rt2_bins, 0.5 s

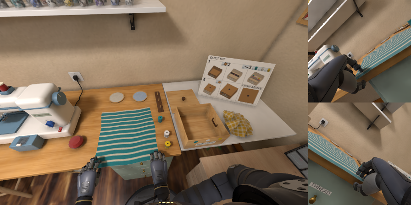R 317 -34 0, 70 0 -72, 72 -1 70, 22, tips 15 29 124, 21 67 126, 4 67 126, -12 66 122, -28 68 109. L 316 247 0, 70 0 -72, -72 0 -70, 33, tips 15 -28 124, 21 -67 126, 4 -84 125, -12 -63 122, -28 -64 110. Base. Head -8 48. Camera 128 -11 657, 66 -9 -74, -14 -99 0

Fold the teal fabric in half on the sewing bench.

0 124 128 133 128 128 128 255 128 133 128 128 124 128 128 123 128 128 122 128 128 122 128 124 128 133 128 128 128 233 128 122 128 128 136 128 128 128 128 128 135 128 129 135 128 128 128 128 128 128
